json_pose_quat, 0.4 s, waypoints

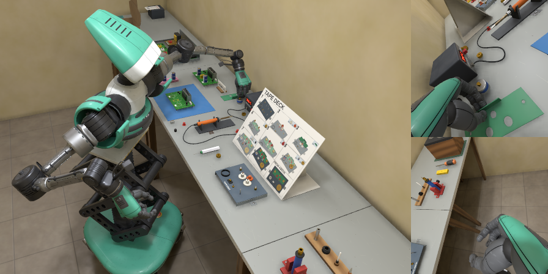R 362 -420 201, 31 73 -61, 54 -66 -52, 15, tips 15 26 124, 15 68 125, 7 44 74, -10 41 66, -22 39 59. L 381 655 17, -2 2 -100, -66 75 3, 3, tips 15 -39 124, 24 -57 125, 6 -57 125, -10 -40 66, -21 -39 60. Base. Camera 782 -1163 1096, -25 76 -60, 95 32 2
{"right": {"position": [0.362, -0.420, 0.201], "rotation": [0.357, -0.873, -0.201, -0.263], "gripper": 0.015, "thumb": [0.015, 0.026, 0.124], "index": [0.015, 0.068, 0.125], "middle": [0.007, 0.044, 0.074], "ring": [-0.010, 0.041, 0.066], "little": [-0.022, 0.039, 0.059]}, "left": {"position": [0.381, 0.655, 0.017], "rotation": [0.008, 0.354, -0.935, -0.012], "gripper": 0.003, "thumb": [0.015, -0.039, 0.124], "index": [0.024, -0.057, 0.125], "middle": [0.006, -0.057, 0.125], "ring": [-0.010, -0.040, 0.066], "little": [-0.021, -0.039, 0.060]}, "base": [0.000, 0.000, 0.000]}

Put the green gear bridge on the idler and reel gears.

{"right": {"position": [0.362, -0.421, 0.201], "gripper": 0.016, "thumb": [0.016, 0.026, 0.124], "ring": [-0.010, 0.041, 0.065]}, "left": {"position": [0.381, 0.655, 0.022], "gripper": 0.000, "thumb": [0.015, -0.041, 0.124], "index": [0.024, -0.052, 0.125], "middle": [0.006, -0.052, 0.125], "ring": [-0.010, -0.040, 0.067]}}
